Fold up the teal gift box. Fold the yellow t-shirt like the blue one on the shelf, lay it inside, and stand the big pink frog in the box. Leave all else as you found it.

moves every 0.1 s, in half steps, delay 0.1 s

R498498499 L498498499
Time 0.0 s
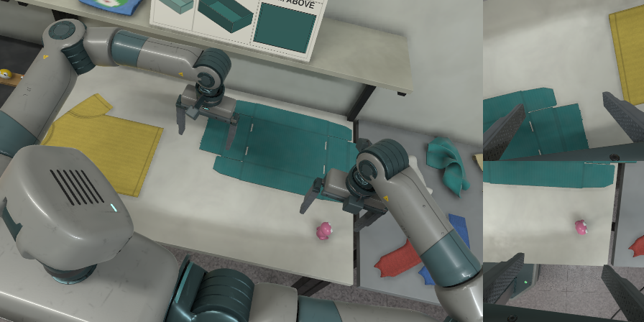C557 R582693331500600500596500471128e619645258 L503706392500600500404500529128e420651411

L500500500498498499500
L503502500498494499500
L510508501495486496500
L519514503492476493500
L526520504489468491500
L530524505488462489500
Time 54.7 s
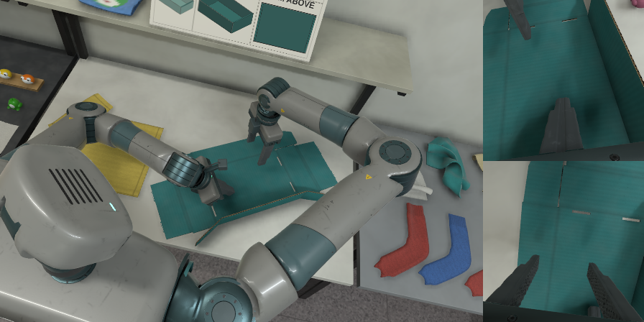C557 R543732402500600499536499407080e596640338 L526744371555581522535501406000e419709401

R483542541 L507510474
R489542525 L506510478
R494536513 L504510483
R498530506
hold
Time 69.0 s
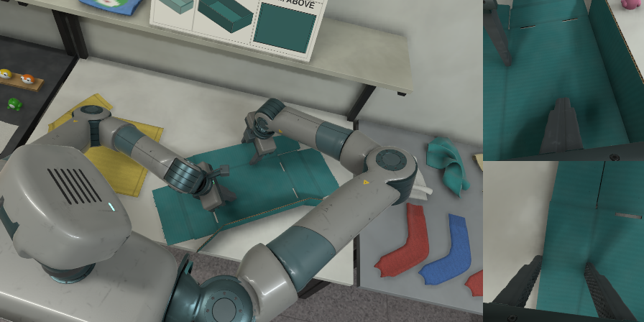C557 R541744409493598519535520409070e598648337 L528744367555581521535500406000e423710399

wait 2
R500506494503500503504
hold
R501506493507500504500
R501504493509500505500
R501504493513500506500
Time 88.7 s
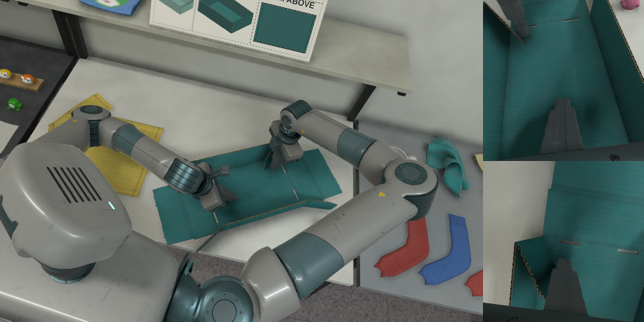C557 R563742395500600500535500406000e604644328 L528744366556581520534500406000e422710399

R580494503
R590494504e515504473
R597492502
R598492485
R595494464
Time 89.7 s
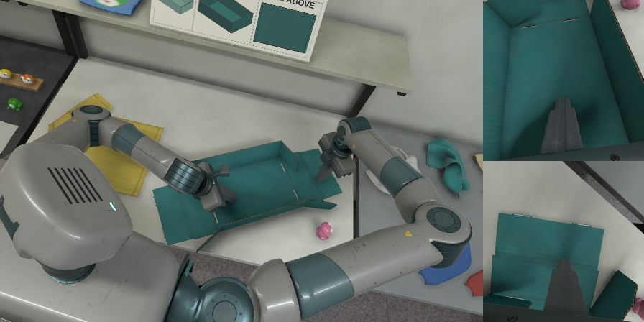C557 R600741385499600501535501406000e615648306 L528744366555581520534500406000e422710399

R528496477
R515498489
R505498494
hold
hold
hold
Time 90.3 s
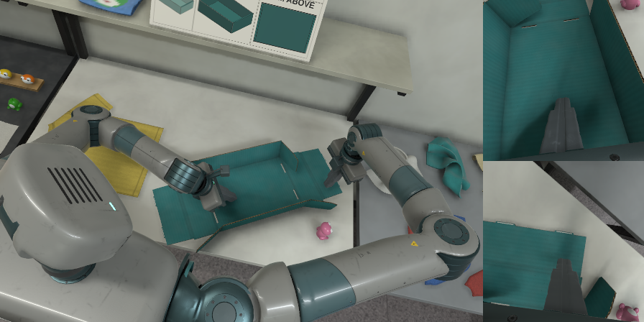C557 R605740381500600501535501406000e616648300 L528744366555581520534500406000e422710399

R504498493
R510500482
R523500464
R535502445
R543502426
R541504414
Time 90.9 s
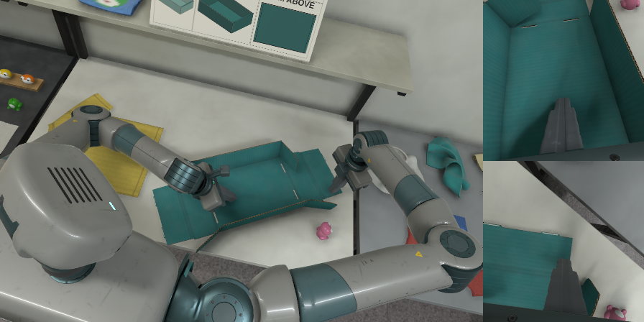C557 R609741375500600501535501406000e618649295 L528744366556581520534500406000e422710399

R523504406
R499504409
R473504431
R452502458
R439502484e499494504
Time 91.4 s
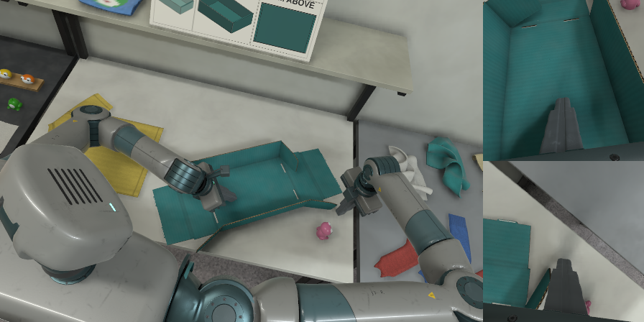C557 R611742357500600501535501406000e621653275 L528744366555581520534500406000e422710399

R436500503
R449500525
R465498541
R478500553
R481498558
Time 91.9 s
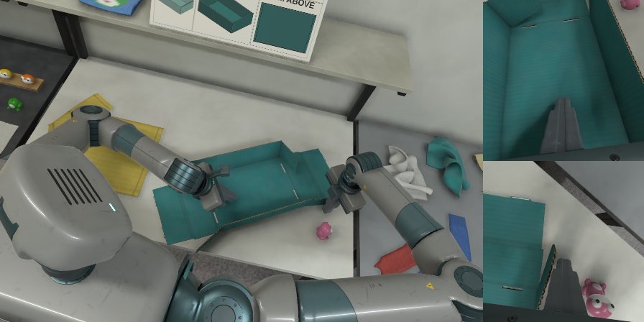C557 R601742360500600501535500406000e620651279 L528744366556581520534500406000e422710399

R478498558
R474496557
R468498552
R461498548
R455498540
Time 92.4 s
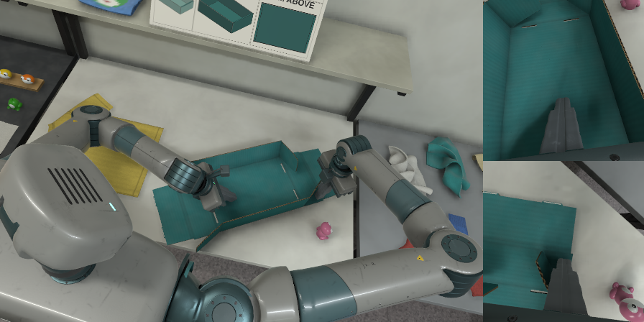C557 R596742372500600500535500406000e618649293 L528744366555581520534500406000e422710399

R445498532e486488549
R440498520
R438498510
R436498503
R439498497
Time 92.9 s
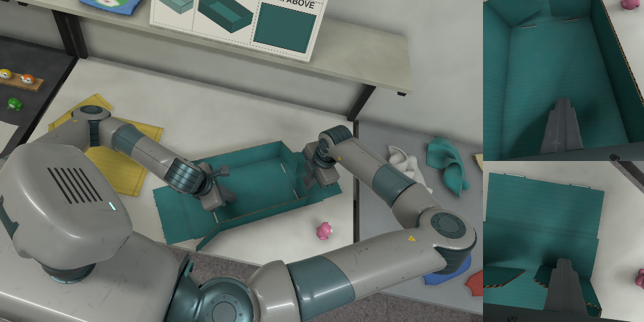C557 R584742378500600500535500406000e616647303 L528744366556581520534500406000e422710399

R443498490
R449498482
R457498476
R464498474
R470498471e500496497
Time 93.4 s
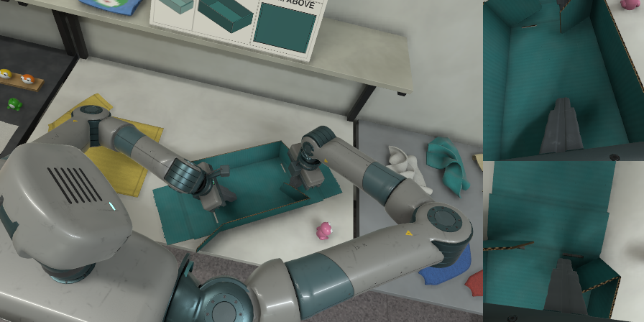C557 R574742375500600501535500406000e615647306 L528744366556581520534500406000e422710399

R474500469e504496490
R479500469e502498491
R484498473
hold
R494498492
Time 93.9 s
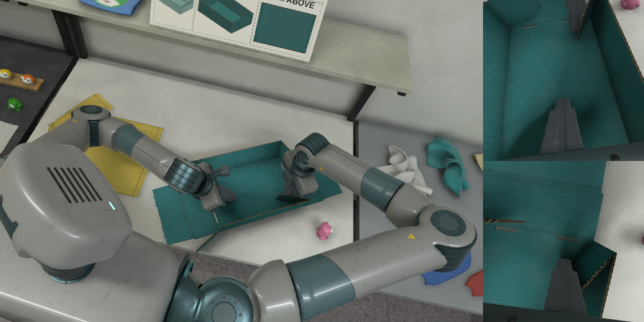C557 R569742369500600501535501406000e615646304 L528744366555581520534500406000e422710399

hold
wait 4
R500498500500502500500
R503498503500506500500
R508498509500512500500
R517498517500522500500
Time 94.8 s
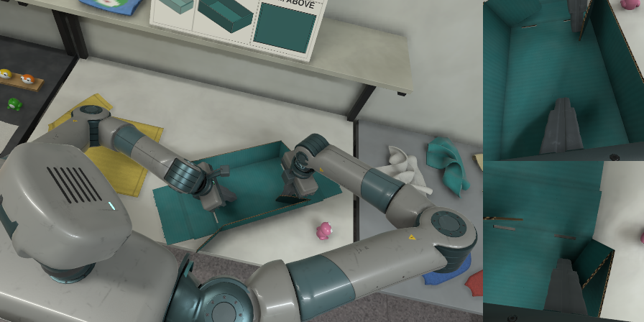C557 R569742369500600500534500406000e615646303 L528744366556581520534500406000e422710399

R525498527500532500500
R533496532500538500500
R538496533500544500500
R539496531500546500500
R540498530501546498500e495496512
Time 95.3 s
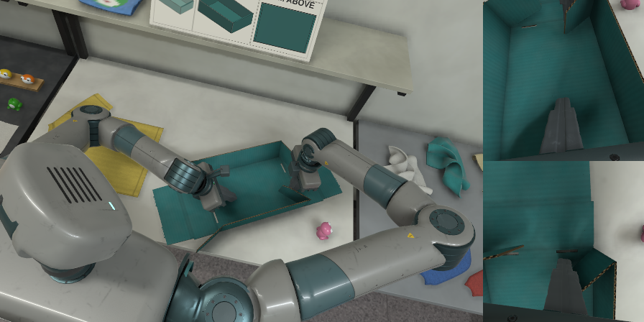C557 R575742374500600500512500401000e615647304 L528744366556581520534500406000e422710399

R542498528501546498500
R542496528501546498500
R540496527500546500500
R540496527500546500500
R537498524500546500500
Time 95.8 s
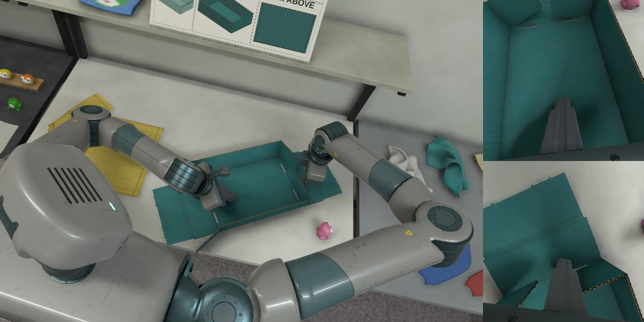C557 R584742380500600500477500403000e614646306 L528744366555581520534500406000e422710399

R536498526501546498500
R531498525501546498500
R530498526501546498500
R529498525500546500500e492496522
R526500525500546500500
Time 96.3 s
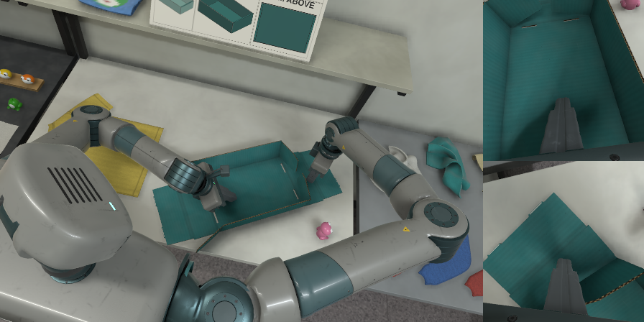C557 R592742386500600500446500416000e614647308 L528744366555581520534500406000e422710399

R526500525500546500500
R526500525501544498500
R527500524501544498500
R527500524501546498500
R524500524500544500500
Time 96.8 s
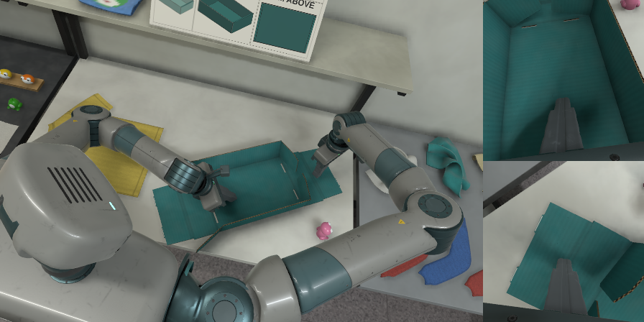C557 R598742392500600500421500439000e612647312 L528744366555581520534500406000e422710399

R523500523500542500500
R517498517500532500500
R514498512501522498500
R506498505501512498500
hold
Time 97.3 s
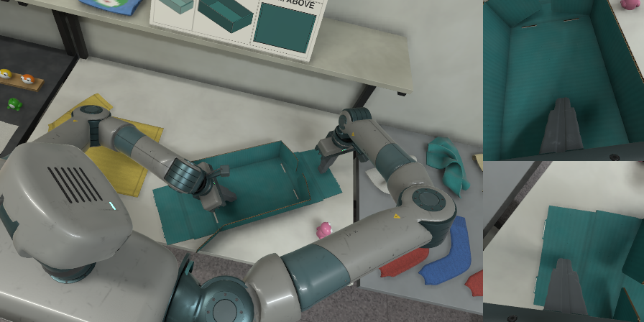C557 R602742396500600500407500463000e611648315 L528744366555581520534500406000e422710399

hold
R497498500
hold
R497498500500500500540
R498498499500500500540
R498498499500500500540
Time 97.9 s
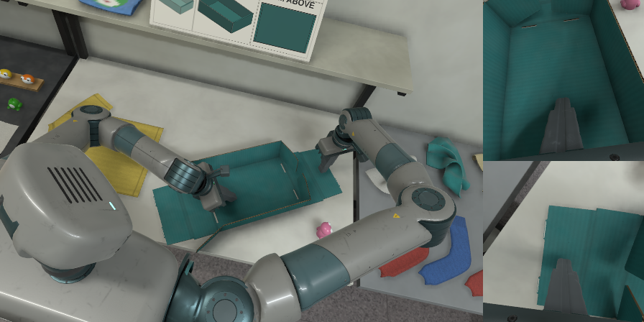C557 R603742396500600500406500466009e611648316 L528744366556581520534500406000e422710399

R498498499500500500531
hold
hold
R500498500
R502504501499500504500
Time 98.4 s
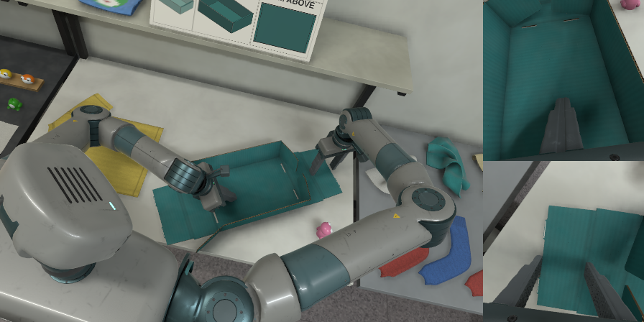C557 R603742396500600500406500466070e611648316 L528744366556581520534500406000e422710399

R503508503498500509500
R502512501
R503512500498500506500
R500510500
R500508500
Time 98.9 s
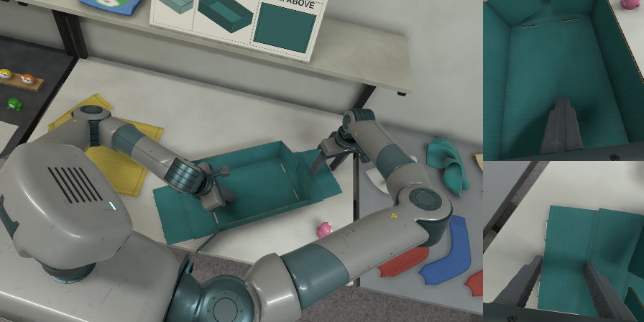C557 R604745397496600499406495466070e611650317 L528744366555581520534500406000e422710399

R496508499
hold
R494502498
R494500498
R493500496
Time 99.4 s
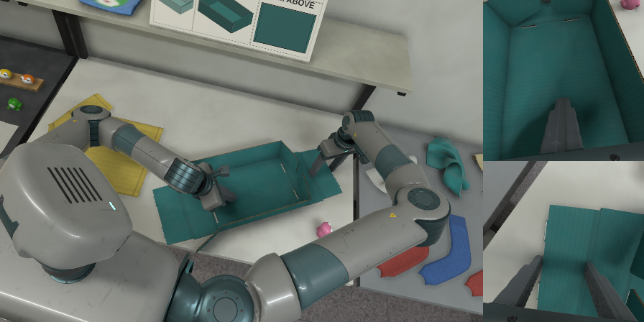C557 R603746397496600499406495466070e611651317 L528744366556581520534500406000e422710399

hold
R493500496
hold
hold
hold
hold
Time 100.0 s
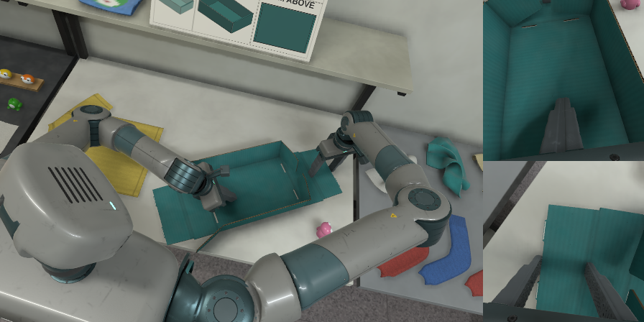C557 R603746396496600499406496465072e611650317 L528744366555581520534500406000e422710399

hold
R493498496
R493496496
hold
R494494498
hold
R494494498
R493494496
R493494496
R493492496
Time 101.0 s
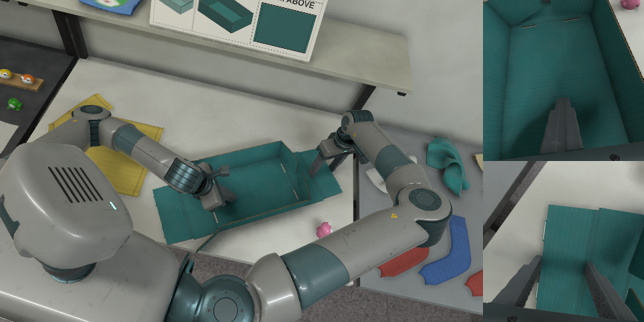C557 R603746396496600499406496465072e611650316 L528744366555581520534500406000e422710399

R493492499
R493492499
R493492499
R493490499
hold
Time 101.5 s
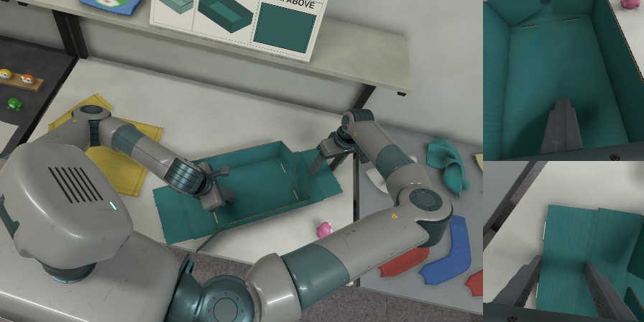C557 R603745396496600499406496466071e611650316 L528744366555581520534500406000e422710399

R494492498
hold
hold
hold
R491496498
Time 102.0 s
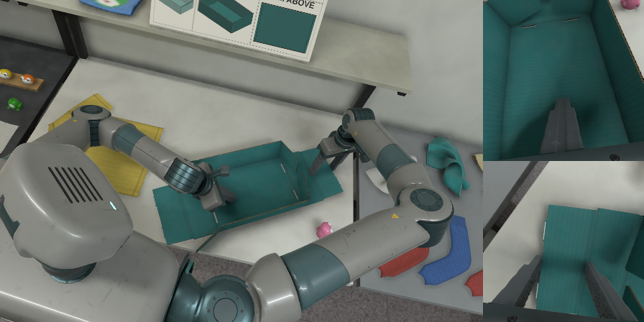C557 R603744396496600499406496465071e611649316 L528744366555581520534500406000e422710399

R491492498e496494507
R491490498
R491488498
R490486496
R490484496
R488482495
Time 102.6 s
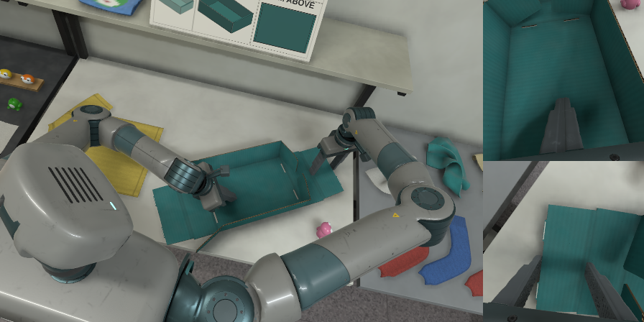C557 R603742396496600499406496466072e611648316 L528744366555581520534500406000e422710399

R488480495
R486478495
R484476494
R482474493
R482474493
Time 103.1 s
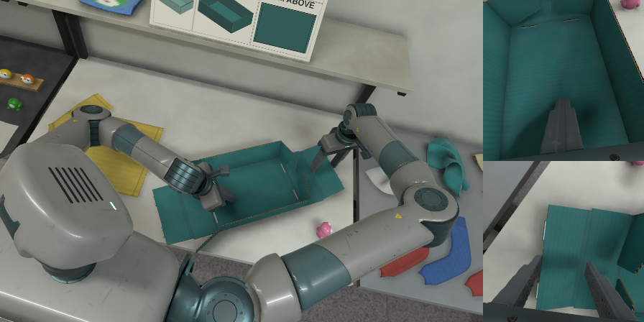C557 R602738396497600499406496466072e611646315 L528744366555581520535500406000e422710399

R480472493
R478470492
R477468490
R477468490
R474466490
